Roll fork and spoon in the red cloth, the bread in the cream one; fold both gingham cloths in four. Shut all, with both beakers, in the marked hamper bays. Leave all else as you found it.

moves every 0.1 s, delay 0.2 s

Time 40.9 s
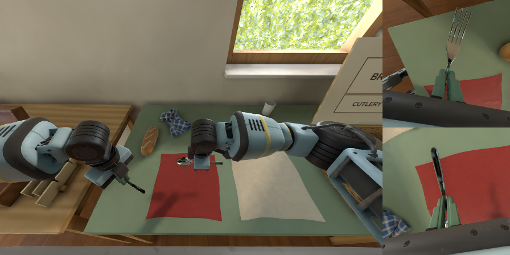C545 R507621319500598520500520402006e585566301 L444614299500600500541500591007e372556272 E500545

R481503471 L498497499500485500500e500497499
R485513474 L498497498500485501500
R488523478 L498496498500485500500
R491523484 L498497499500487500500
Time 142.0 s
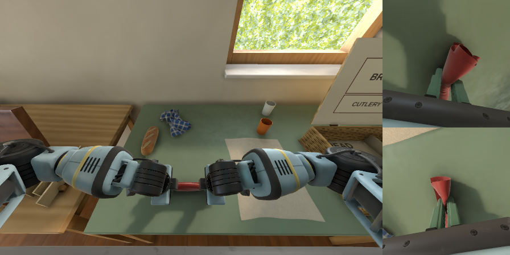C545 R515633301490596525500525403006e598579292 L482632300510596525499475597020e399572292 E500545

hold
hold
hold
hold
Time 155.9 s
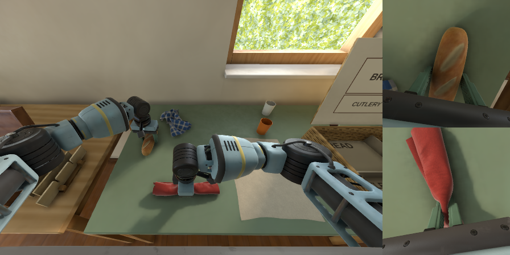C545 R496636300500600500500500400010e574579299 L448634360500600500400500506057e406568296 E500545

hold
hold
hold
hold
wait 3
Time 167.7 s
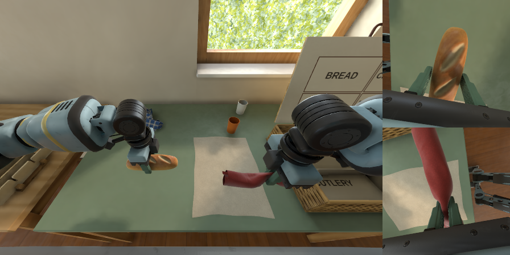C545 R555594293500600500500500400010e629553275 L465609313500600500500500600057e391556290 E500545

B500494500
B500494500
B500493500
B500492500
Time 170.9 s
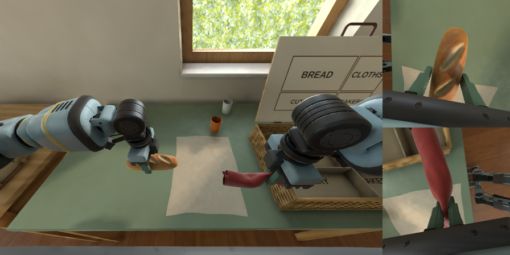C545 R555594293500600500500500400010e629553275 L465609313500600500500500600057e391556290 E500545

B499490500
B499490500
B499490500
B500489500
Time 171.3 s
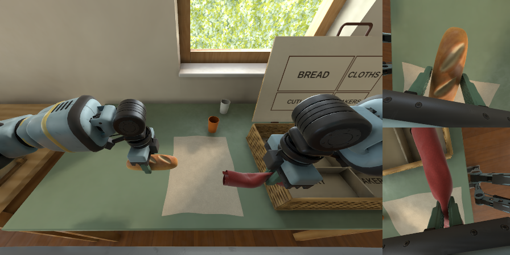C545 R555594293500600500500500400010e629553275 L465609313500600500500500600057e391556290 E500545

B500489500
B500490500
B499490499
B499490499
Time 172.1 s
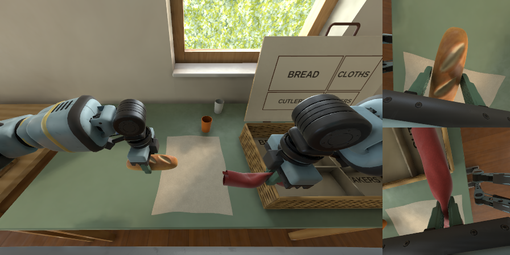C545 R555594293500600500500500400010e629553275 L465609313500600500500500600057e391556290 E500545

B500495500
B500496500
B500497500
hold
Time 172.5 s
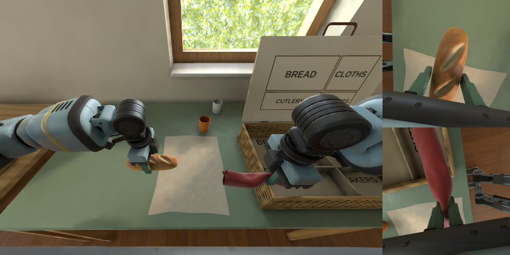C545 R555594293500600500500500400010e629553275 L465609313500600500500500600057e391556290 E500545

hold
hold
R506500502 L504501501
R514500504499500500500 L509503502
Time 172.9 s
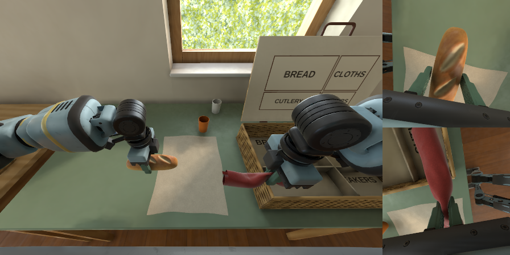C545 R555594293500600500500500400010e629553275 L465609313500600500500500600057e391556290 E500545

R521501505498500500500 L514505504
R525501506 L517506505
R527501507498500500500 L518506505
R528502508498500500500 L518506505
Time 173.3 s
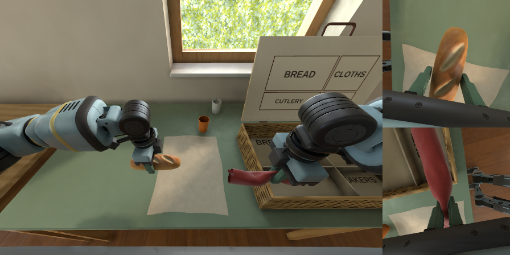C545 R560594294500600498500498400010e632553270 L468610314500600500500500600057e394557292 E500545

R528502507498499500500 L518506505
R528501507 L518506505
R528501508498500500500 L518506505
R527501508 L518506505
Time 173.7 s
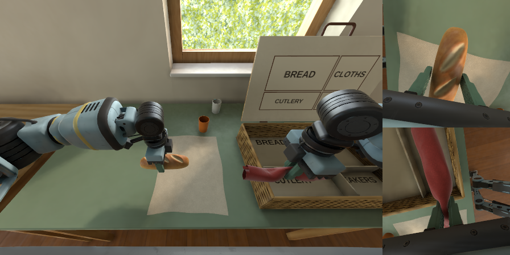C545 R572595297500600496501496400010e638553261 L476613316500600500500500600057e401559296 E500545

R527501508498500500500 L518506506
R527501507498500500500 L517506505500499500500
R527501507498500500500 L517506505
R527502507 L517506505e517500505
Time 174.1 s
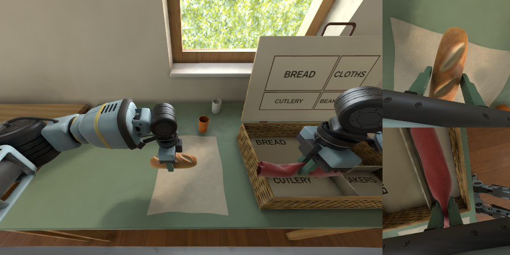C545 R584596301500600493501493400010e641552254 L484615318500600500500500600057e409561299 E500545

R526507506499500500500 L517507505
R523513504 L516509504
R521518503 L512513502
R518520502 L509516500
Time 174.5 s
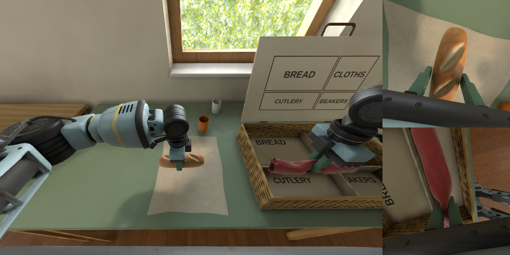C545 R595597304500600491501491400010e643552249 L491619321500600500499500600057e416562301 E500545

R510523502 L507518500
R503526501 L507518500
R500523500 L506515500
R500517500 L505510500
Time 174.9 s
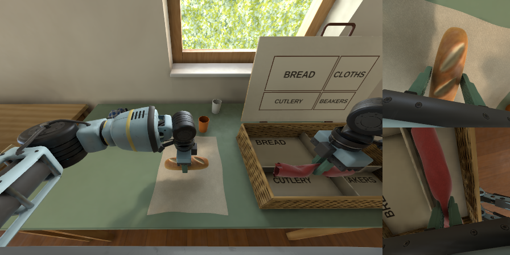C545 R603606305500600490501490400010e644553245 L496625321500600500499500600057e421566302 E500545

R500509500 L502505500
hold
hold
hold
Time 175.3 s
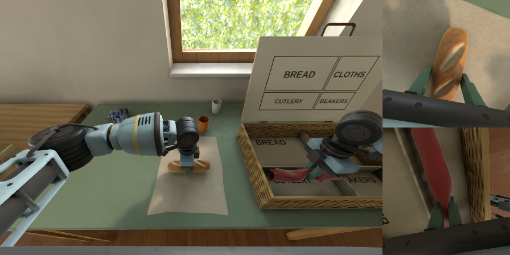C545 R603614305500600490501490400010e644555245 L498630321500600500499500600057e423569301 E500545

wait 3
R500503500 L500501500
R501506500
R503510501 L501502500
R504512501 L501502500
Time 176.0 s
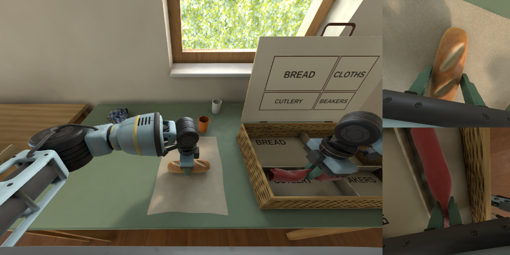C545 R603615305500600491501491400010e644555245 L498630321500600500499500600057e423569301 E500545

R503513501 L501503500
R502513501499499500500 L500503500
R503513502 L500503500
R503513502 L500502500501500500500
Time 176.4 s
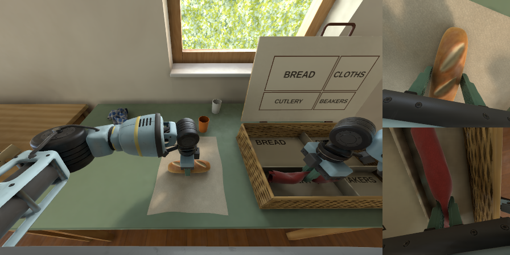C545 R604620306500600490501490400010e644556245 L498632321500600500499500600057e423569301 E500545

R501513500 L501502500
R500513499e500500501 L501502500
R500510500 L500502500
R500507501 L500501500
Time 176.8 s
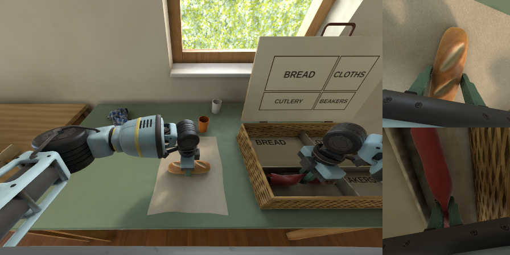C545 R605626306500599489502489401010e644558246 L498633321500600500499500600057e424570301 E500545

R500504500
hold
hold
hold
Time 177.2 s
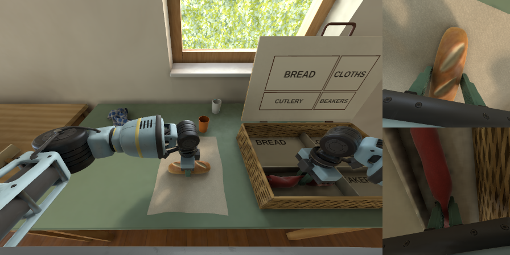C545 R605629306500599489502489401010e644558246 L498633321500600500499500600057e424570301 E500545

hold
R500500500 L500500500
R500501499
R500502498
R500503497
R500503497500501500500
R500503497
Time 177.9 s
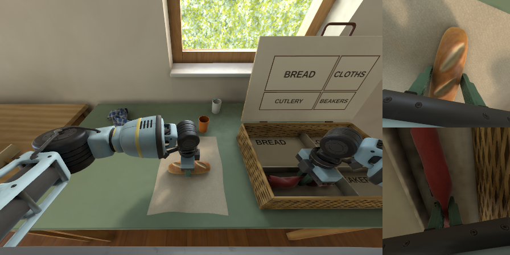C545 R605629306500599490502490401010e644558246 L498633321500600500499500600057e424570301 E500545

R500503496
R500503496
R500504497
R500504498
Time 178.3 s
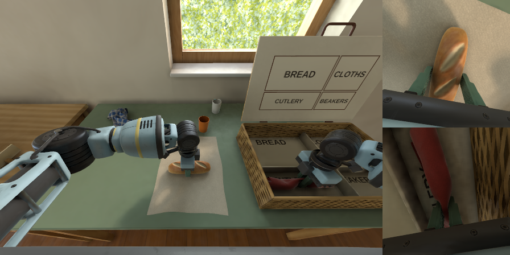C545 R605631304500599490501490401010e644558245 L498633321500600500499500600057e424570301 E500545

R500504498
R500504499501500500500
R500504499
R500503499
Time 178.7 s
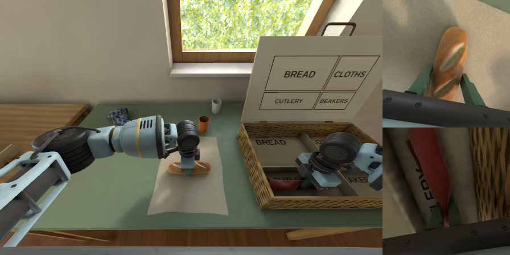C545 R605633303500599490501490401010e644558244 L498633321500600500499500600057e424570301 E500545

R500502500
R500501500
hold
hold
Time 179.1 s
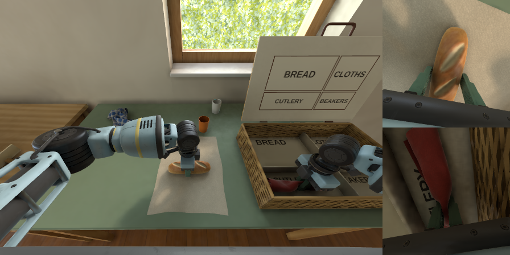C545 R605634303500600490501490400010e644558244 L498633321500600500499500600057e424570301 E500545

hold
R500501500500500500512 L500501500
R500501500500500500524 L500502500500500500515
R500499500
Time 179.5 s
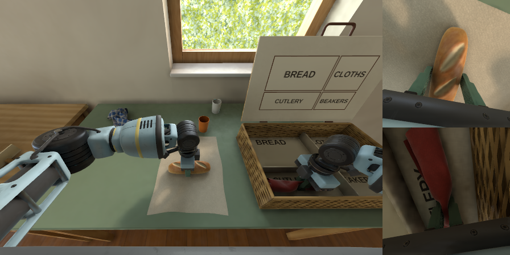C545 R605634303500600490501490400010e644558244 L498633321500600500499500600057e424570301 E500545

R500499501500500500515 L500501500500500500519
hold
R500498500
hold
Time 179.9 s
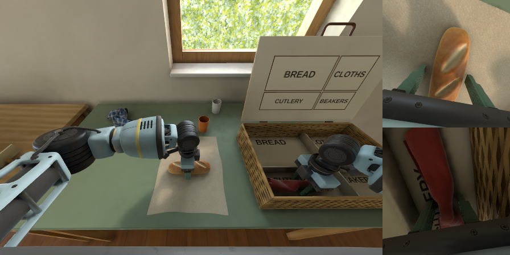C545 R605634303500600490501490400045e644558244 L498634321500600501499499600080e424571301 E500545

hold
hold
hold
R500494501 L500497500
R500488501 L500493500
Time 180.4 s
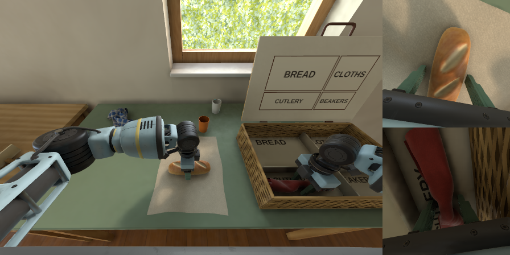C545 R605633303500600490501490400045e644558244 L498634321500600500499500600080e424571301 E500545

R500481502 L500489500
R500477502 L500487500e500490503
R500475503 L500486500
R500475502 L500486500
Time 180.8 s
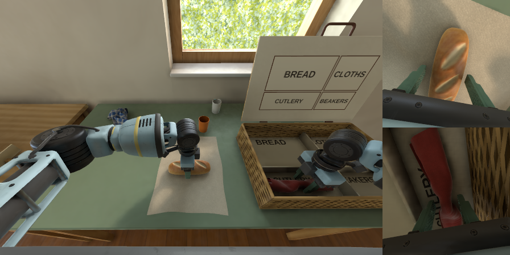C545 R605627304500600490501490400045e644557244 L498630321500600500499500600080e424570301 E500545

R499474503 L501485501
R500475502 L501486500
R500475502 L500486500
R500476502 L500486500
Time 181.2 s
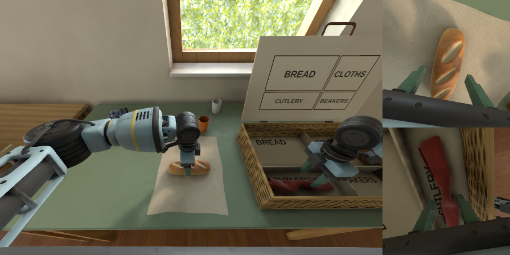C545 R605616305500600490501490400045e645555243 L498624321500600501499499600080e423565302 E500545

R500480502 L500488500
R500485502 L500492500
R500492501 L500496500
hold
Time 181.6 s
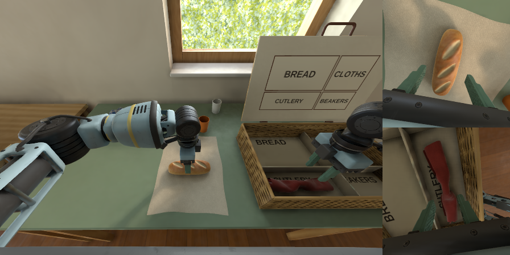C545 R605607305500600490501490400045e645553244 L498619321500600501499499600080e423563303 E500545

hold
R491499498501500500497 L497499497500500500497
R481498495 L494499492
R471497493502500500497e497498509 L491499487500500500497
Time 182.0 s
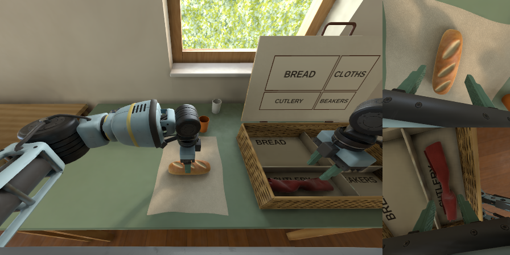C545 R605605305500600490501490400045e645553244 L498618321500600501499499600080e423562303 E500545

R465497491503500500500 L489499484
R463497490503500500497 L488499484499500500497
R462497490502500500500 L489499483
R462496491502500500497 L489499483500500500497
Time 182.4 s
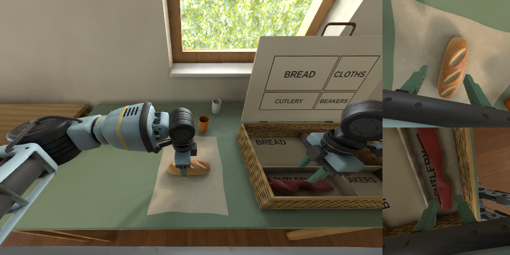C545 R592604302500600494501494400037e644553247 L494618315500600501499499600070e419562302 E500545

R461496490503499500500 L488499483500500500500
R461496490503499500497 L487499483499500500497
R462497490503500500500e487502527 L488499483
R462501490502500500497 L489499483500500500497e488497496
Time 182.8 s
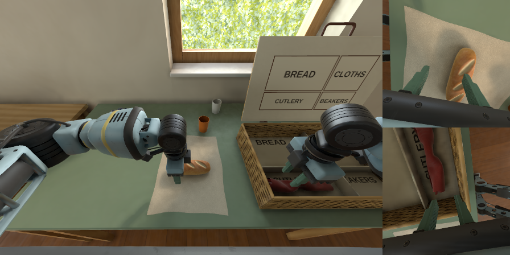C545 R575602297501600498502498400031e641555255 L489617308500600500499500600064e413563300 E500545

R462504489 L488499483
R462507489500500500497 L488498483500500500497
R463508489 L488500483
R463508489 L489503484499500500497
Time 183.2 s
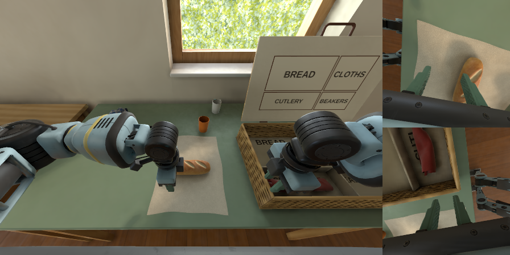C545 R559603293501600501501501400025e633557268 L484617301500600501499499600058e407562298 E500545

R463507489 L490507485
R462508489 L491510485500500500497
R463508490 L491511485
R466511490 L491511484499500500497
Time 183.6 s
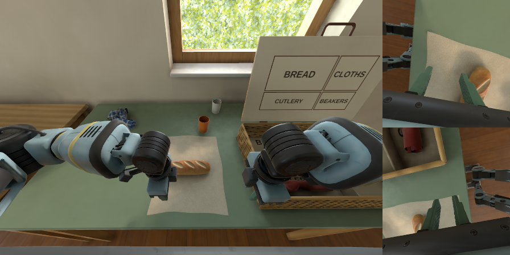C545 R542606288501600501501501400025e621562282 L479619294500600500499500600052e402564295 E500545

R470516492e470511517 L491511485
R479525495e481513509 L492511485500500500497
R487534498 L492512486
R492539499 L494514490500500500497
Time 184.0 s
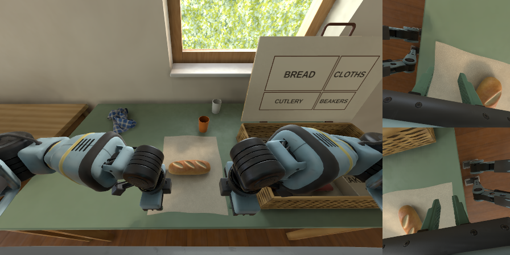C545 R529613284501600500501500400025e606567292 L475624287500600500499500600046e399567293 E500545

R492537500500500501500 L496516494
R493532500 L498516497500500500497
R495523500 L499512499
R497512499 L500506500500500500497
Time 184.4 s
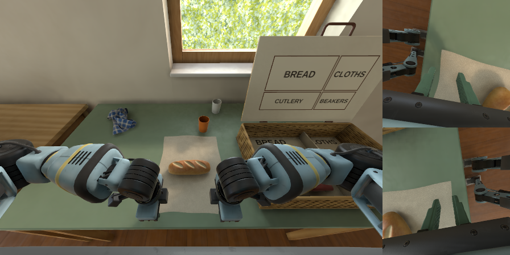C545 R524628283501600500501500400025e602575292 L473630283500600500499500600040e396571290 E500545

R499504499
L500500500500500500497
hold
L500500500500500500497
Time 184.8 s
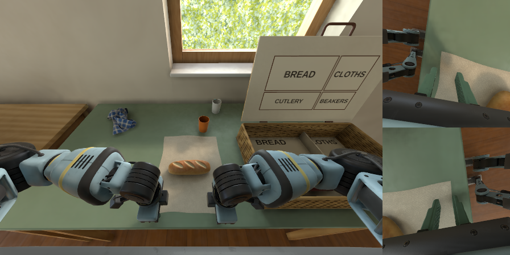C545 R523633283500600500501500400025e601579291 L473632283500600500498500600034e396572289 E500545

hold
L500500500500500500497
hold
L500501500500500500497
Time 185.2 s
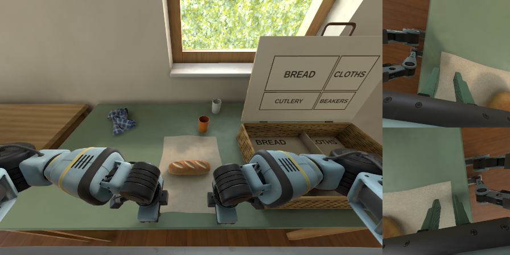C545 R523633283500600500501500400025e601579291 L473632283500600500498500600028e396573289 E500545

R500501500 L500502500
R500503500 L500503499
R500505499 L500505498
R501506499 L501506498500501501500
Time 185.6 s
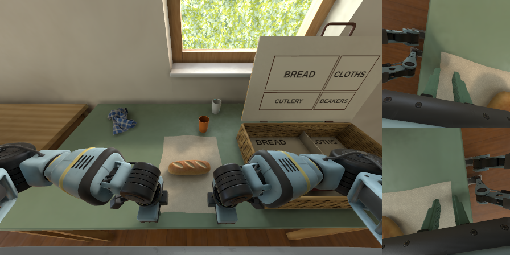C545 R523633283500600500501500400025e601579291 L473632283500600500498500600025e396573289 E500545

R501505499 L500506499
R501503499 L500505499
R500502499
hold
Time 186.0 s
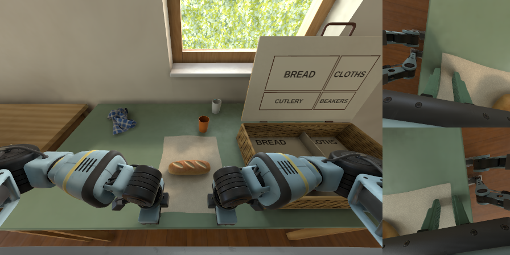C545 R524635283500600500501500400025e601580290 L473635283500600500499500600025e396574289 E500545

L500500500500500500497
L500500500500500500509
hold
L500500500500500500497
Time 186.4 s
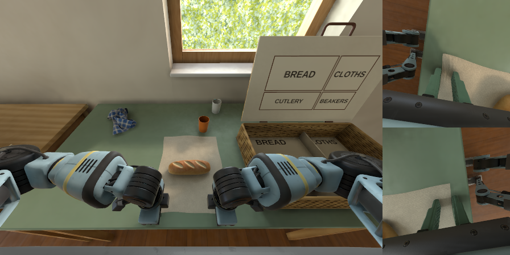C545 R524636283500600500501500400025e601581290 L473635282500600500499500600023e396574289 E500545

hold
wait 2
R500501500 L500501500
R500502500 L500503500
R500503500 L500503500500500500503
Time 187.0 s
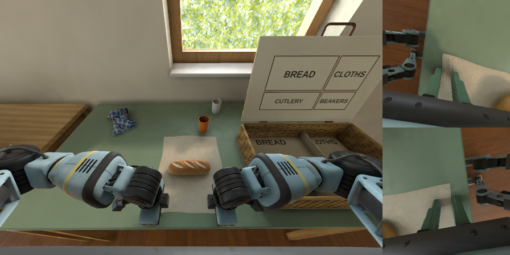C545 R524636283500600500501500400025e601581290 L473635282500600500499500600022e396574289 E500545

R500503500500500500492 L500504500500500500496
L500503500
R500503500499500500500 L499503500499500500497
hold
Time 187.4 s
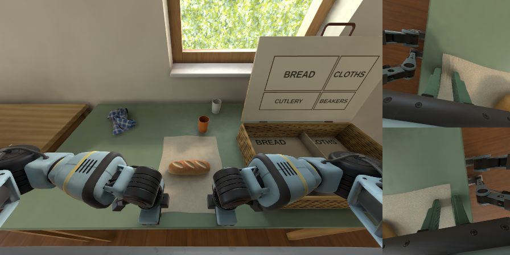C545 R524636283500600501501501400024e601581290 L473635283500600501499499600018e396575289 E500545

R500502500499500500493 L499503499499500500494
L499502499
hold
hold
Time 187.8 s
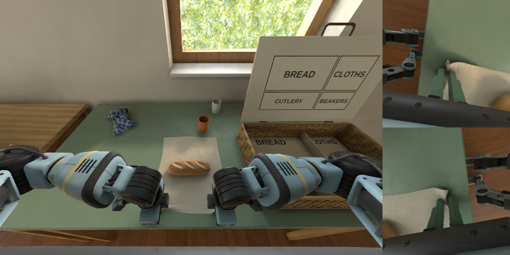C545 R524636283500600500501500400010e601581290 L473635283500600500499500600010e396575289 E500545

R500503499 L499503500
hold
hold
hold
